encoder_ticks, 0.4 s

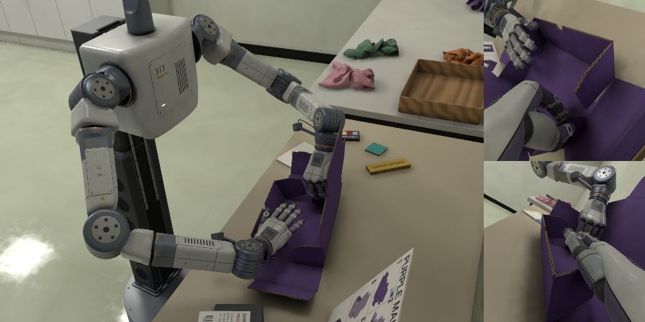R joints 41 41 -66 79 130 -55 -86, 478 -88 24, -12 50 -86, 7 87 49, 30, tips 55 104 74, 27 144 97, 4 153 102, -18 145 97, -39 121 88. L joints 40 34 -49 94 69 -75 -57, 517 124 49, 15 13 -98, 8 99 15, 0, tips 17 -42 123, 20 -55 123, 7 -52 125, -12 -47 120, -28 -53 109. Torso joints 719. Base. Camera 946 -924 964, -45 68 -57, 86 51 -7
2513,2516,1298,2946,3531,1427,1066,30,55,104,74,27,144,97,4,153,102,-18,145,97,-39,121,88,2499,2435,1490,3120,2837,1193,1401,0,17,-42,123,20,-55,123,7,-52,125,-12,-47,120,-28,-53,109,719,0,0,2048

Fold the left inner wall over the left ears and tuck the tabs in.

2534,2530,1312,2965,3519,1384,962,30,55,104,74,27,143,97,4,154,101,-18,145,97,-40,123,85,2500,2432,1487,3112,2835,1191,1400,0,11,-73,104,20,-36,114,5,-39,118,-12,-47,120,-28,-53,109,720,0,0,2048
